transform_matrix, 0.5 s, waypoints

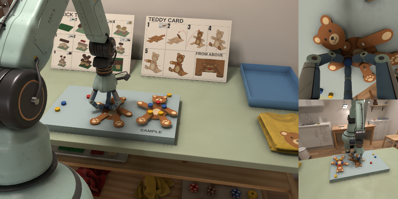R 451 -76 41, 0 0 -100, -100 -3 -1, 24, tips 0 -21 132, 17 9 132, -17 9 132. Base. Camera -500 -330 657, 86 8 -51, 10 -99 1
matrix: 0.033 -0.999 0.005 0.451 -0.999 -0.033 0.001 -0.076 -0.001 -0.005 -1.000 0.041; gripper: 0.024; thumb: 0.000 -0.021 0.132; index: 0.017 0.009 0.132; middle: -0.017 0.009 0.132
base: 0.000 0.000 0.000

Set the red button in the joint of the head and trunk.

matrix: 0.051 -0.999 0.005 0.456 -0.999 -0.051 0.001 -0.069 -0.001 -0.005 -1.000 0.061; gripper: 0.027; index: 0.019 0.011 0.133; middle: -0.018 0.010 0.133
